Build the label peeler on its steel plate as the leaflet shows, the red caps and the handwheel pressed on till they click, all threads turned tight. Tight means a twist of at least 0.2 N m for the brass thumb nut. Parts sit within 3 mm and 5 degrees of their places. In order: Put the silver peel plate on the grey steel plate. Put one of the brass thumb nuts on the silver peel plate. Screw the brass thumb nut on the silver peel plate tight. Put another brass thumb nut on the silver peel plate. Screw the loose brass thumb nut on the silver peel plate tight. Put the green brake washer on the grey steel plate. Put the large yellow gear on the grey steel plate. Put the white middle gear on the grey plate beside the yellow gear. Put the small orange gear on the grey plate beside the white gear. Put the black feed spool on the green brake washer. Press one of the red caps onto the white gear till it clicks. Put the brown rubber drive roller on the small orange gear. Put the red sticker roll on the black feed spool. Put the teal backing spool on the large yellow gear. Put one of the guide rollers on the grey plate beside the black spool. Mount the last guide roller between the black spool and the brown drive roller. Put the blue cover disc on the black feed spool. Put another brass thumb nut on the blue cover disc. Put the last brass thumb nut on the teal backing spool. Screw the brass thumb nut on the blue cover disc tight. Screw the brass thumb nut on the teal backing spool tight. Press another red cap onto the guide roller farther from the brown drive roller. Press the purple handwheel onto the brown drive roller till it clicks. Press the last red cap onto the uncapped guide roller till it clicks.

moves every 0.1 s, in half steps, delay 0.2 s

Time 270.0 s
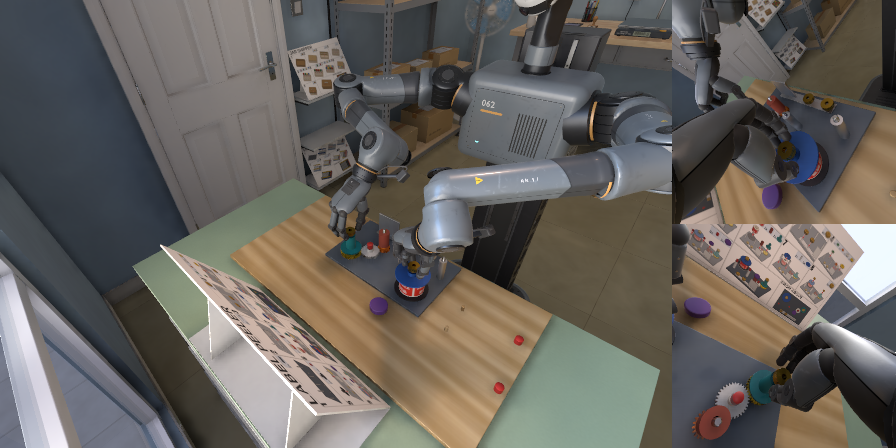C539 R500637415500600501424501435030t517523624i526570625m506570625r487541559e504586521 L535637379501600498544498410030t517476623i526429624m506430624r487459561e626568366

R498498500498412498500 L502500502502448504500t500497500i500505500m500504500
R498498500500414498500 Lt500499500i500501500m500501500
R496498500500414498500 L500500500500498500500t501484496i499507498m500508497r500500498
R498500498498414498500 Lt503472490i499512496m500513494r500500497
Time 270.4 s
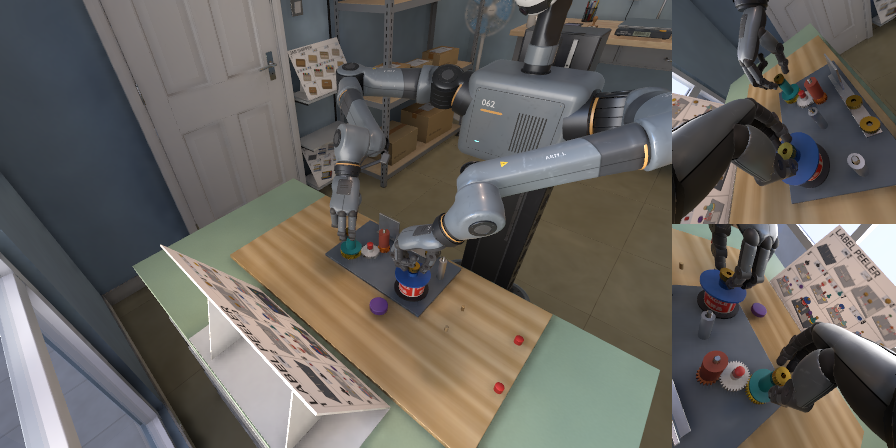C539 R500637415500600501484501401032t517523623i526570625m506571625r487540566e506580528 L535637380500600500588500452022t517473623i525433625m506435625r487459567e636554367

R500498498498410498500 Lt503472489i499513496m500513494
R502498500500404498500 Lt502477492i499512497m500512495r500500497
R502498500502398498500t500504500i500495500m500495500 Lt502481494i499510497m500510496r500500497
R500500498502396498500t500505500e498522402 Lt502483495
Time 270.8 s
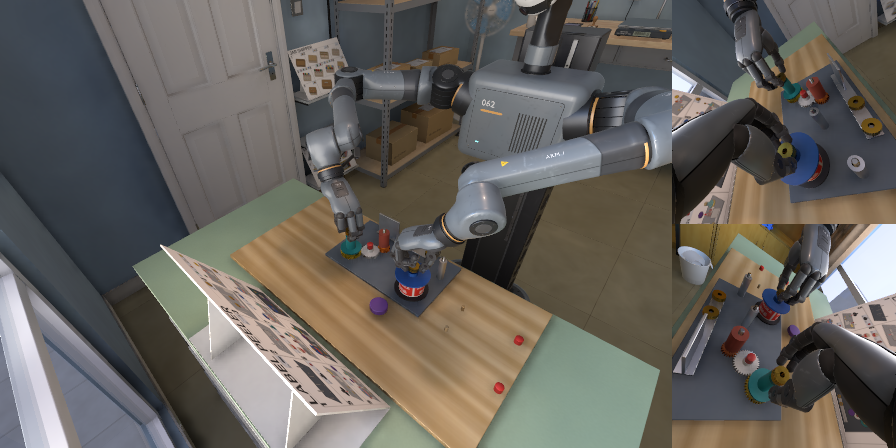C539 R499637415500600500547500412032t517523624i526570625m506571625r487540566e504583521 L535637380500600500588500453018t517470623i525435624m506436624r487459564e636554367

R500498498500412498500i499494500m500495500 Lt502485495i499508498m500508497r500500497
R502498500502450500500t500504500i500499500m500495500 Lt501486496i500507498
Rt500504500 Lt501487497i500506499m500506498r500500497
Rt500503499i500496499m500498499 Lt501488497
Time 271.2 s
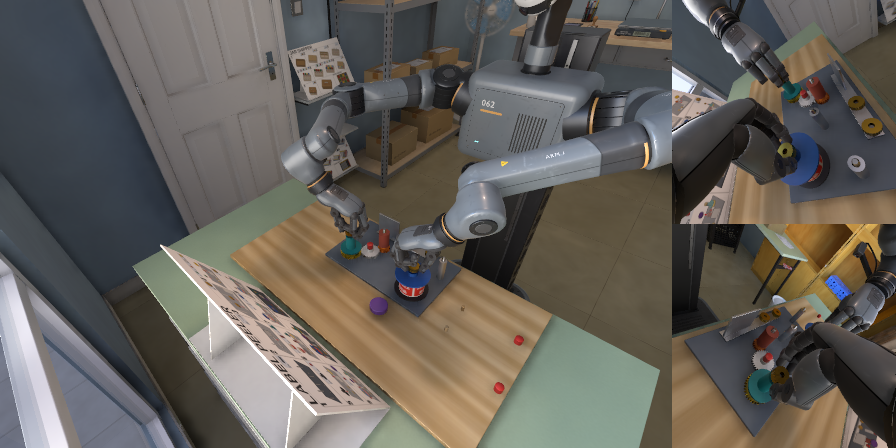C539 R500637415501600499594499465023t517527624i525567625m506566625r487540566e503588503 L535637380500600500588500453018t517471623i525435624m506437624r487459561e636554367

Rt501512496i499491497m500495497r500500498 Lr500499497
R500500500500514500500t502519494i499487497m500491496r500500497 L500500500500514500500t501488497i500505498m500506498
R500500502500548500500t502517495i499490497m500492497 L500500500500550500500t501489497m500505498e485548487
R500500502500578500500t502517495i499489497m500492497r500500497 L500500500500584500500r500499499
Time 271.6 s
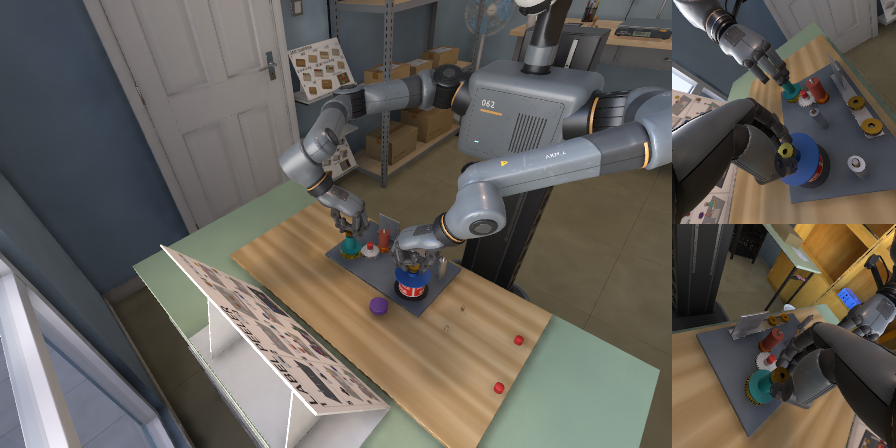C539 R500637415500600500596499472020t517528623i525565625m506564624r487540566e504588501 L535637380500600500588500453019t517471623i525435625m506436624r487459558e636554367

R498500502500594500500t502518495r500500497e501472590 L498500500500602500500t501488496i500507498m500507497e436576500
R498500502500600500500t503519494i499489497m500491497 L498500498500606500500t501484495i499508498m500508497
R498500502498596502500t503521493m500491496r500500497 L498500500500602498500t501481494i499510497m500510496e408542536
R498500502498590502500t503520493 L498500500500596498500t501480493i499511497
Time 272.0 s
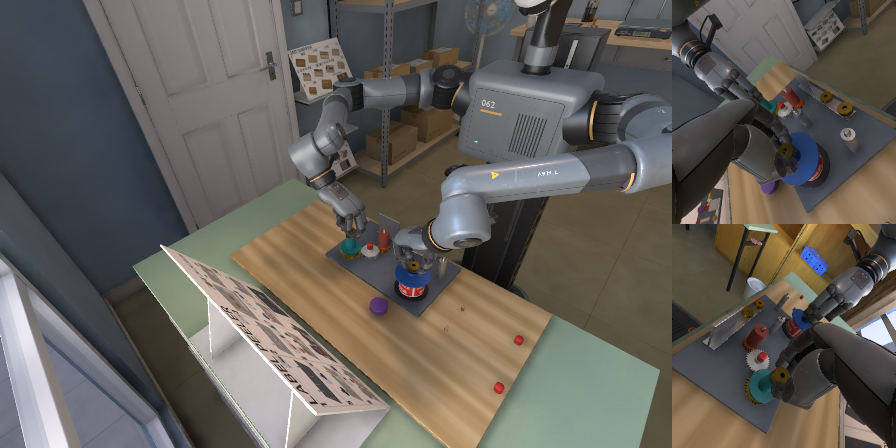C539 R500637415500600501570500429018t516529623i525564625m506563624r487541562e503585514 L535637380500600499552499414019t517471623i525435624m506436624r486458556e628567365

R500500502498588500500t503518495m500492497r500501497 L498500500500594498500m500511496
R502500500498586500500t502516495 L500500500500592498500e417522559
R502500498500588500500t502515496i499490497m500493498r500501498e501518514 L500500502498594498500t501481494
R502500500500592500500t502514496m500494498r500501498 L498500502498600500500
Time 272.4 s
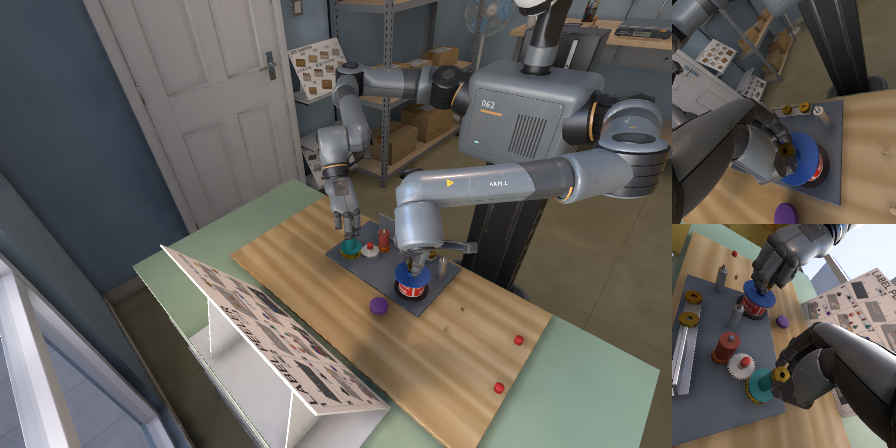C539 R500637415500600501509501400018t517530623i525565625m506563624r487541559e506579527 L534637379500600500481500402018t517470623i525435624m506436624r486458556e610575374

R502500500500596502500t502513496i499492497 L498500502498594498500t501486496i499507498m500507497
R502500498500600502500i499492498m500495498r500501499 L500500502498558498500t500496499i500502499m500502499e474498534
R500500498500604502500t503512497 L500500500498522500500t500501500i500499500m500499500
R500500498500604502500t503513497 L500500500498506500500i500498500m500498500
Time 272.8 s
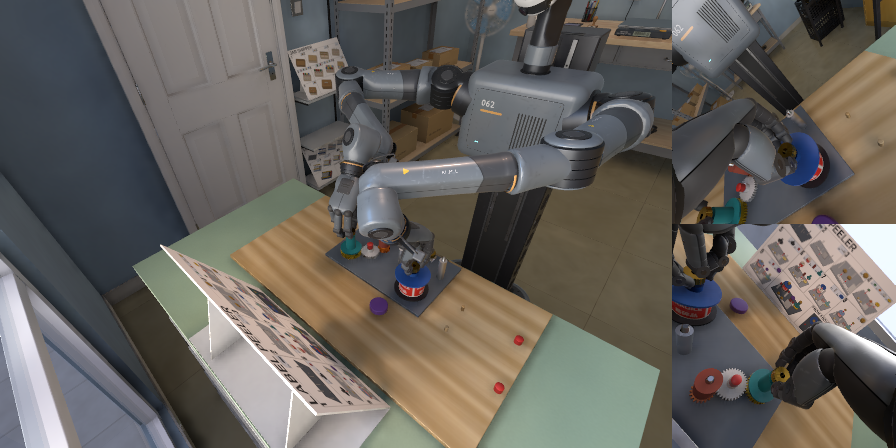C539 R500637415501600501444501417018t516529623i525564625m506563624r487542557e505584526 L534637380500600501422500437018t517470623i525435624m506437625r486458556e596578386

R502500498502594502500t502510497i500494498m500496498 L500500500498492500500t500501500i500498500m500498500
R502500498502558502500t500503499i500498499m500499499e499510442 L500500500500450500500t500502500i500497500m500497500
Rt499500500i500501500m500501500 L502500500500410500500t500504500i500496500m500496500e543490451
R502498500502504500500t500499500i500502500m500502500 L504498498500392500500
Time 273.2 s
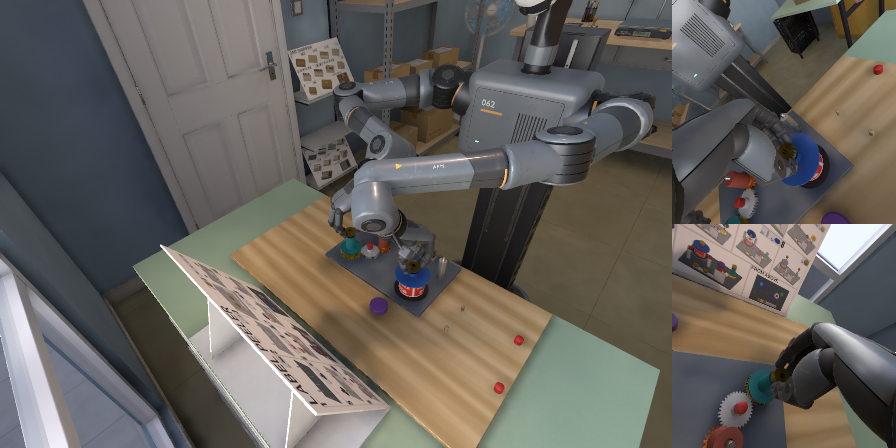C539 R500637415501600500403501478019t517528623i525564625m506563624r486543556e504591510 L534637380500600500418499443022t517472623i525433624m506434625r486458556e595577387

R502498498502490500500t501499500i500503500m500502500 L504496498500388500500m500497500r500501502
R502500498502452500500t501498500i500503500m500503500 L504498500502388502500i500500501r500501505e598476428
R500500502500416500500t501496500i500505500m500505500r500499502 L502498500502388502500r500500506
R500500506500400500500m500505500r500499505 L502498502502388502500t500501500r500501505e602454456
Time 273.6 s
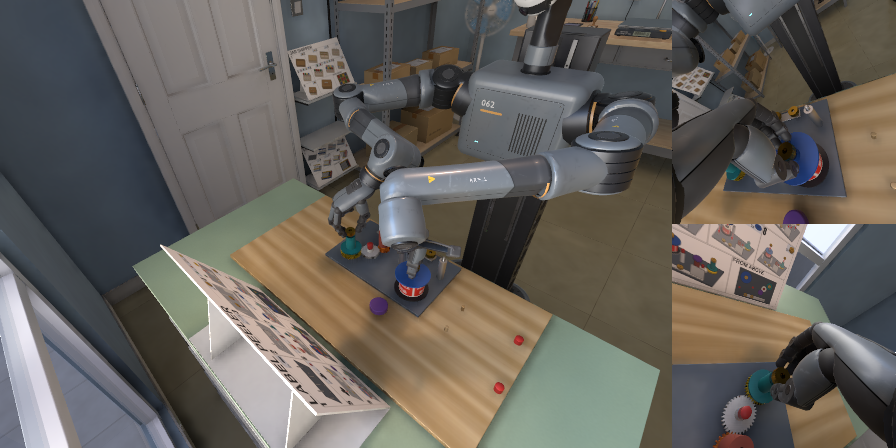C539 R500637415501600500401501484023t516527623i525566625m506565624r486543556e503590508 L534637380501600498477499403030t517476623i526429624m506431625r486458557e608575375

R500498506500398500500i500502500m500503500r500499505 L502498504500390502500t500497501i500504500m500504500r500501506
R500498504498400498500r500499505 L502498502500394502500t500496500i499508499m500505500e576430491
R498500502498404498500r500499505 L500500502500402504500m500505500
R496498500498408498500r500499505 L500498502502436504500t500495500i500502500m500505500
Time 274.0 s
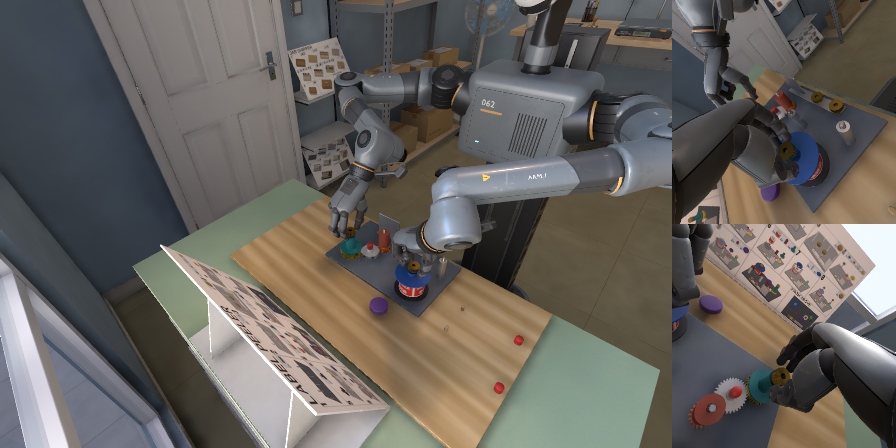C539 R500637415500600502434501425031t517523623i526571625m506571624r487542560e505585523 L535637380502600499556498417030t517476623i526430625m506430625r487459563e629565365

R496498500500412498500 Lt500492498i500505498m500503498
R496500500500414498500 L500500498500496502500t502479494i499510497m500509496r500500497
R498500498500412498500r500500501 Lt502477492i499511496m500510495
R502498498500408498500 Lt502481494i499509497m500508497
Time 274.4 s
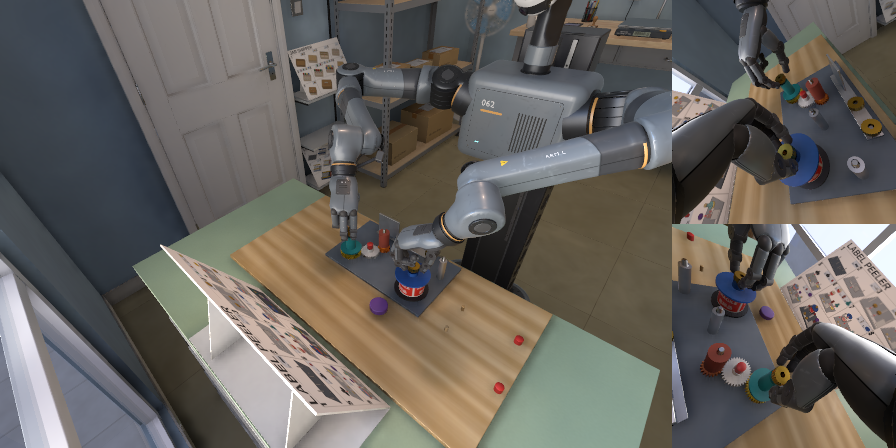C539 R500637415499600501497501400031t517523623i526570625m506571624r487540566e506581528 L535637380501600500588500452021t517473624i525435625m506435625r487460566e636554367

R502498498500402498500 Lt502480493i499511496m500509496r500500497
R500498498500398498500t500503500i500496500m500497500 Lt501485495i499509497m500507497
R500500498500396498500t500504500i500495500m500495500 Lt502483494r500500497
R502498500502408498500t500504500i500495500 L500498498t502481493i499510497m500508496r500500497
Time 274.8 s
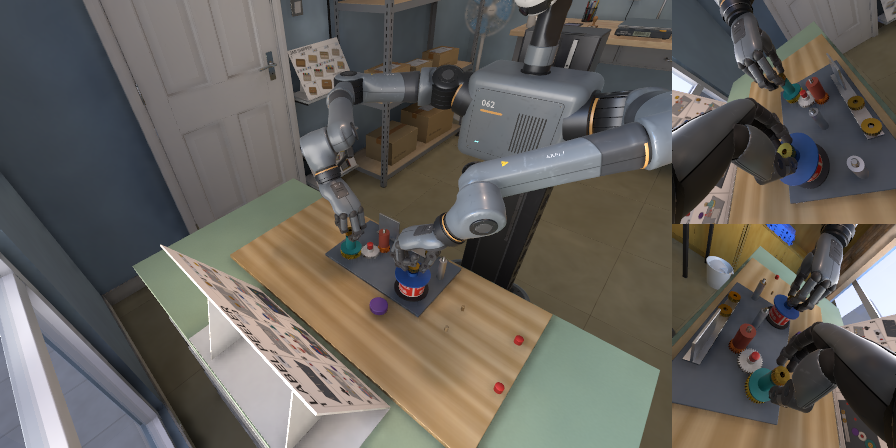C539 R499637415499600500561501421031t517523623i526570625m506571624r487540567e504585518 L535637380500600500588500453018t517471623i525436624m506436624r487459563e636554367

R502498500502446498500t500504500i500499500m500495500e505502446 Lt502477492i499512497m500510496
Rt500503500i500501500m500496500 Lt502476491i499513496r500499497
Rt500503500 Li499514496m500511496
Rt500501500i500497500m500499500 Lt502477492i499513496m500510496
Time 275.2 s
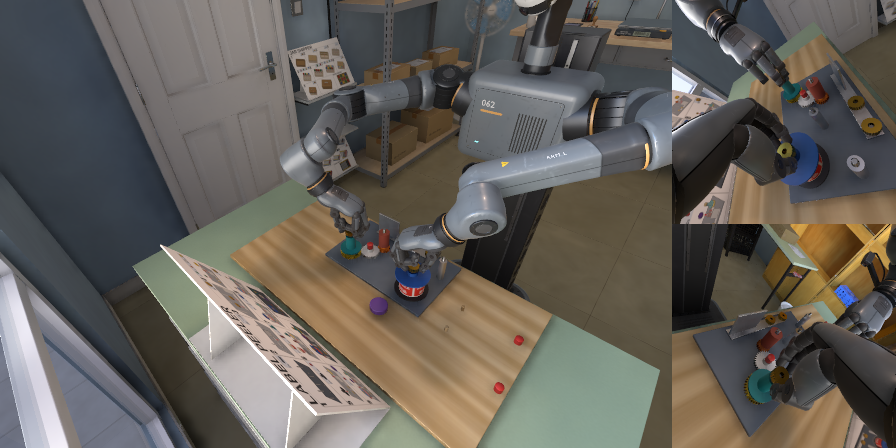C539 R499637415500600499595499470023t517527623i525567625m506566624r487540567e504589502 L535637380500600500588500453018t517470623i525435624m506436624r487459559e636554367

R502500500502510500500t501513496i499490498m500493497r500500498 L498498498500512498500t502479493i499512496r500499499
R500500502502546500500t503525491i499485495m500488494r500500497 L498498498500550498500t502481494i499511497m500508497r500499499e485552489
R500500502500580500500i499487496e497488582 L498500498500584500500
R500500502498596502500t503519494i499491497m500492497r500500497 L498498498500602500500t501481494
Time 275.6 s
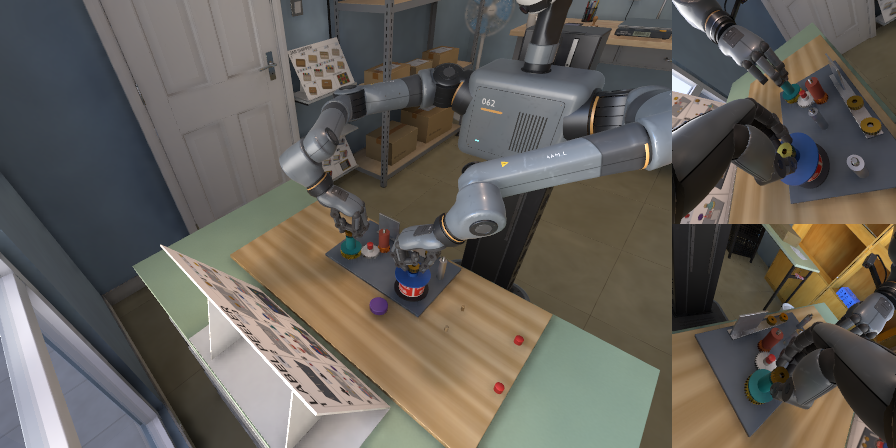C539 R500637415500600500595499468020t517528623i525566625m506564625r487540566e504589502 L535637380501600500586500450018t517470623i525436624m506436624r487458557e636555366

R500500502498600500500t504520493i499490497m500491496r500500497 L498500498500608500500t501482494i499511497
R500500502498598500500t504522493i499489497m500490496e510464574 L498500500500606500500e410548535
R500500500500594500500t503520493m500490496r500500497 L498500500500600500500t500484495i499510497m500507497
R500500500500590500500i499490497 L498498500500596498500
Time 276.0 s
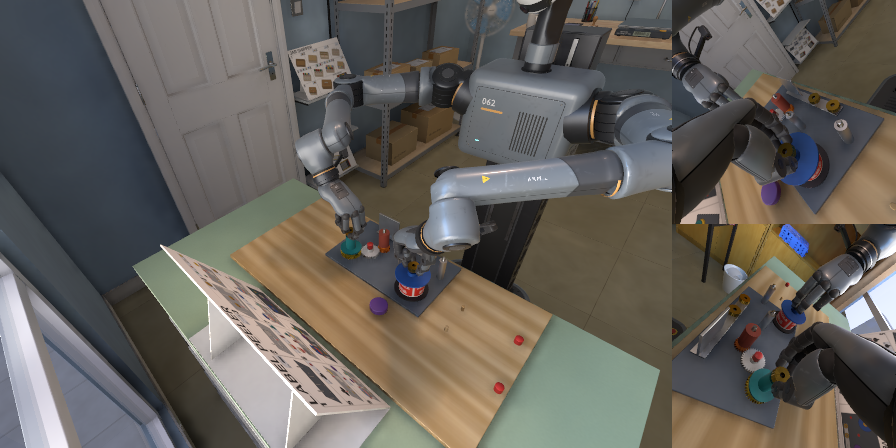C539 R500637415500600500555501417018t516530623i525565624m506563624r487540563e504585519 L535637380500600499534499406018t518470623i525435625m506436624r486458557e624570366

R502500500498586500500t503518494m500491497r500500497 L498500500500594498500e413522561
R502500498498586500500m500492497r500501497e501522514 L498500502500596498500
R502500498498592500500t503517494i499491497 L498500502498600498500
R502500498500598502500t502517495 L498500502498592498500t501489497i500507498m500505498
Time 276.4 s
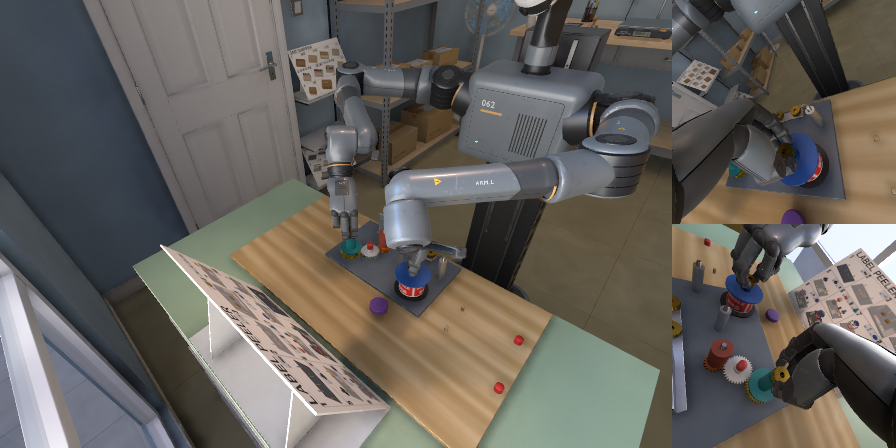C539 R500637415500600501491501400018t517530623i525565625m506563624r487540559e506580528 L535637379499600500463500407018t517470623i525435625m506435624r486458557e606576377

R502500498500600502500r500501499 L498498502500556500500t500497500i500501500m500501500
R502500496500602502500 L498498502500520500500t500501500i500499500m500499500
R500500496500604502500e493530410 L500500502t500501500i500498500m500498500
R500500498502592502500t502512497i500494499m500495498 L500500502498488500500t500501500i500498500m500498500
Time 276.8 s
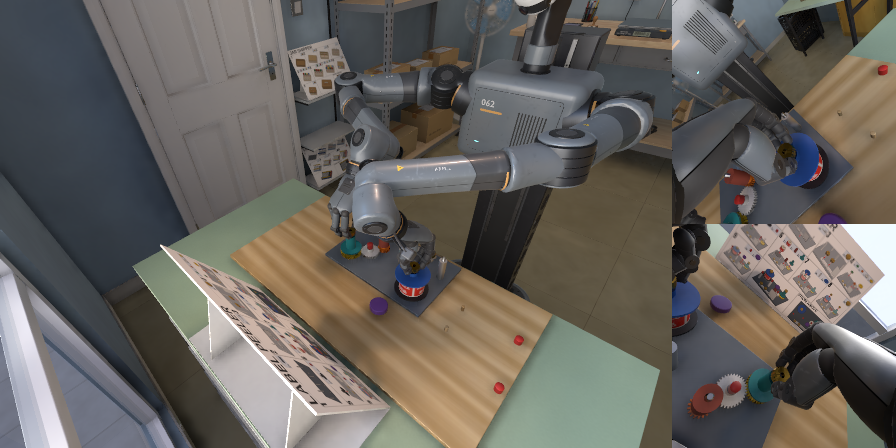C539 R500637415501600500428501431018t516529623i525565624m506563624r487542557e505587523 L534637379500600500417500444019t517471623i525435625m506435624r486458557e596578387

R500498498502554500500t501503499i500499500m500499500 L500500500500446500500t500502500i500498500m500497500e519494477
R500498498502520500500t501500500i500501500m500501500e501504476 L500500500500408500500t500503499i500497500m500497500
Rt501499500i500502500m500501500 L502498500500392500500
R502500500502488500500t501499500i500503500m500502500 L504498500502390500500t500502500i500498500e586480427
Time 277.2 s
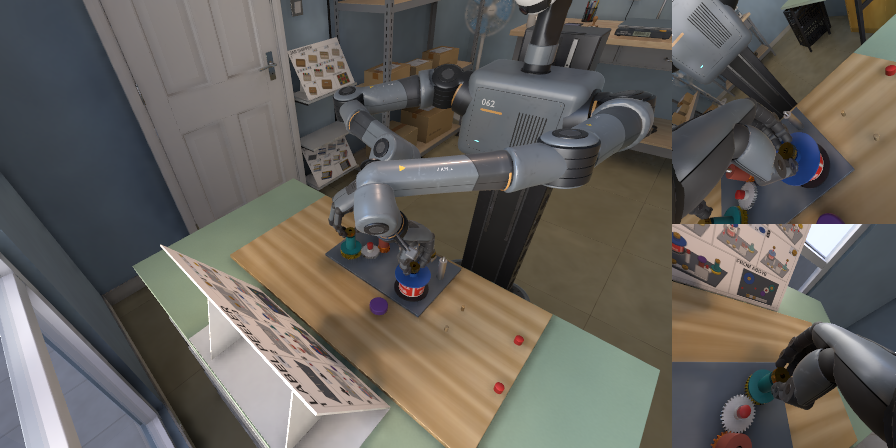C539 R500637415501600500401501485019t515528623i525565624m506563624r487542557e504593508 L534637380500600500427499431024t517473623i525432625m506432624r486458557e597578385

R502502500500448500500t501499500i500503500m500503500 L504500498502390502500m500499500r500501505
R500500502500412500500t501497500i500503500m500504500e501472578 L502500500500388502500t500501501e605464442
R500498504500398498500m500503500 L502498504502388502500r500500506
R500498506500398498500 L502496504502390502500t500497500i500505500m500504500r500501507e593442474
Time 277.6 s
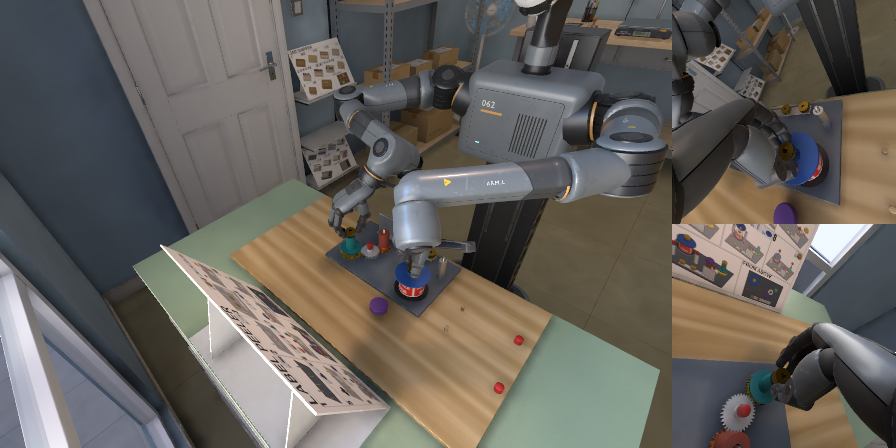C539 R500637414500600501404500471024t516526623i525567624m506566624r487542557e504592511 L534637379500600499500499400029t517476623i526430625m506430624r487458557e614573371

R500500502500402498500i500501500m500502500r500499504 L502498502500394502500t500495500i499506500
R498500502498404498500r500499505 L502500500500404502500i499506500m500505500e549414513
R496498502498408498500i500501500r500500506 L502500502502442504500t500496500i500504499m500505500
R496498502498412498500t500499500m500501500r500499506 Lt501495499i500505499m500502500
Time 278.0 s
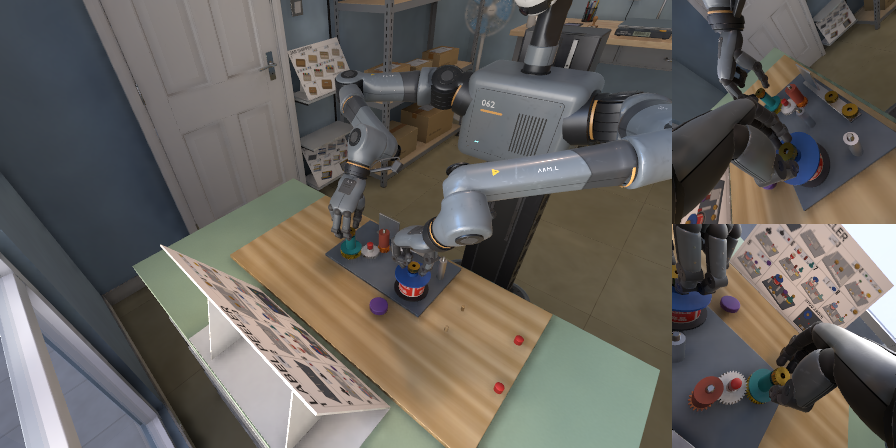C539 R500637415500600502450502413029t517524623i526569624m506569624r487542557e505585526 L534637380502600499573498432025t517474623i525433625m506432624r487459566e633561365

R498500498500414498500r500499505 Lt502481494i499511496m500508496r500500497
R500498496500412498500 L500502498500500500500t503475491i499512496m500510495
R500498498500408498500 L500500498t502480494i499510497m500508497
R500500500500402498500r500500501 Lt502479494i499512497m500509497r500500497
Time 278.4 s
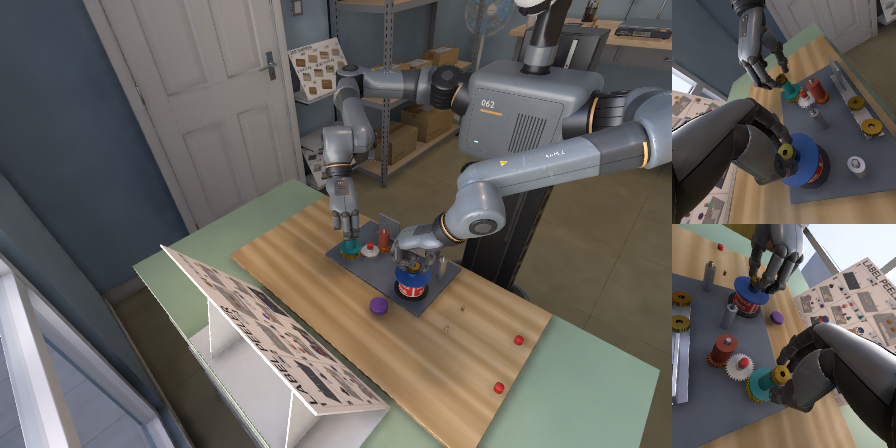C539 R499637415500600501514501401031t517523623i526570624m506570624r487540565e505582527 L535637380500600500588500452020t517472623i525436625m506435624r487459567e636554367

R500500500500396498500t500504500i500496500m500496500 Lt502482494m500508497r500500497
R502498498500396498500m500495500e498522404 Li499511497
R502498498502412498500t500504500i500496500 Lt502481494r500500497
R502500498502450498500t500504500i500501500m500495500
